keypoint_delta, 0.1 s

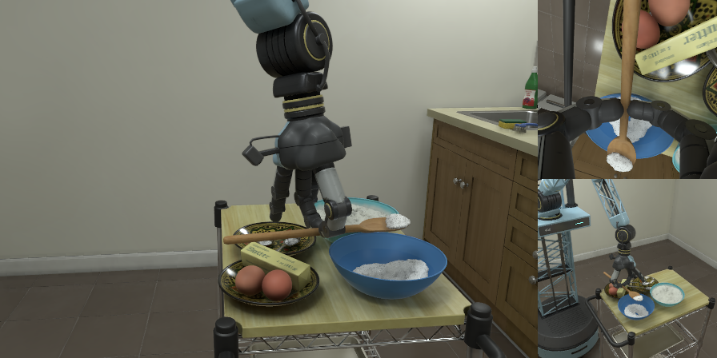R 82 285 695, 16 98 -12, -32 16 93, 3, tips 0 -16 157, 30 126 156, 0 10 159, -30 126 155. Camera 392, 0 28 96, 100 0 0

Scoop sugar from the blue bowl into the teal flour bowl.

R500500500498500504501499496t500512493i500500500m500481488r500500500
